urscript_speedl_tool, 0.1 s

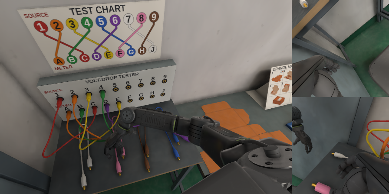R -134 634 232, 13 88 -46, -96 0 -27, 29, tips 12 18 104, 20 60 105, 5 60 106, -8 34 55, -18 33 50. L -232 781 -111, 9 94 -33, 37 -34 -86, 81, tips 13 10 103, 18 -89 104, 3 -90 105, -11 -90 102, -24 -88 86. Base. Head -26 47. Camera 1574, 0 73 68, 100 0 0

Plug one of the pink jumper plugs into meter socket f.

speedl(in_tool([0.000, 0.000, 0.000, 0.00, 0.00, 0.00]), a=5) # right
rq_move(163) # right
set_thumb([0.000, 0.000, 0.000]) # right
set_index([0.000, 0.000, 0.000]) # right
set_middle([0.000, 0.000, 0.000]) # right
set_ring([0.000, 0.000, 0.000]) # right
set_little([0.000, 0.000, 0.000]) # right
speedl(in_tool([0.000, 0.000, 0.000, 0.00, 0.00, 0.00]), a=5) # left
rq_move(0) # left
set_thumb([0.000, 0.000, 0.000]) # left
set_index([0.000, 0.000, 0.000]) # left
set_middle([0.000, 0.000, 0.000]) # left
set_ring([0.000, 0.000, 0.000]) # left
set_little([0.000, 0.000, 0.000]) # left
set_base([0.000, 0.000, 0.00])
set_head([0.00, 0.00])
